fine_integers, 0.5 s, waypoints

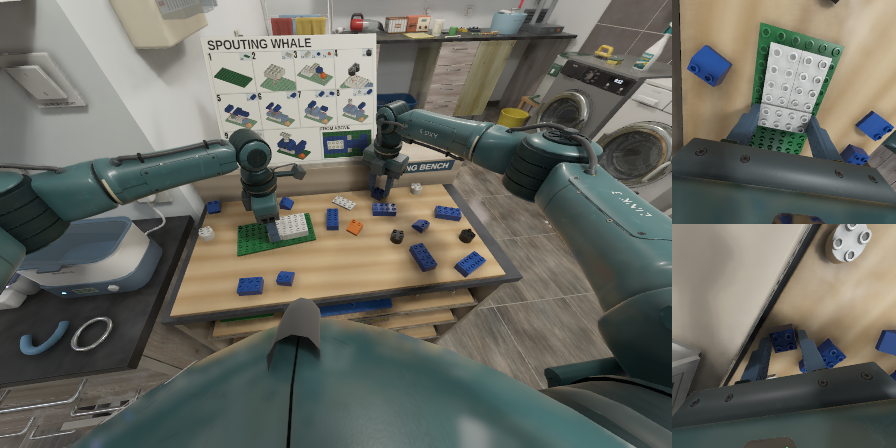R 605 -205 39, 1 1 -100, -70 -71 -1, 38. L 495 95 42, 0 0 -100, -99 -14 0, 62. Base. Head -7 48. Camera 107 -10 463, 66 -9 -74, -13 -99 0
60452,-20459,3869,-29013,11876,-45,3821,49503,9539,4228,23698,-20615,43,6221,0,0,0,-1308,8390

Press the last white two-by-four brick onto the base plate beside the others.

60400,-20439,3866,-29042,12020,-86,3821,49331,9763,2628,23717,-20639,-235,5288,-92,-41,-6,-1173,8298
